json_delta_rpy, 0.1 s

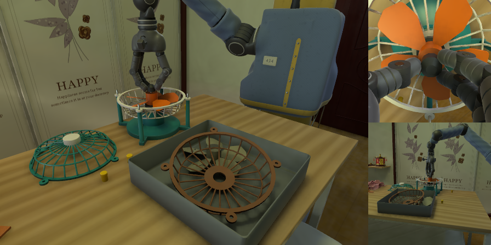R 719 -296 166, 0 0 -100, 37 -93 0, 19, tips 0 -22 176, 15 19 178, -15 20 178. Base. Camera 1295 236 384, -75 -51 -43, -56 83 -1

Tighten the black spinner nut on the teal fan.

{"arm": {"position": {"x": 0.5, "y": -0.1, "z": -0.2}, "rotation": {"roll": 0.0, "pitch": -0.4, "yaw": -10.4}, "grip": 0.03, "thumb": {"thumb_x": 0.0, "thumb_y": 0.9, "thumb_z": 0.0}, "middle": {"middle_x": 0.0, "middle_y": -1.0, "middle_z": 0.0}}}
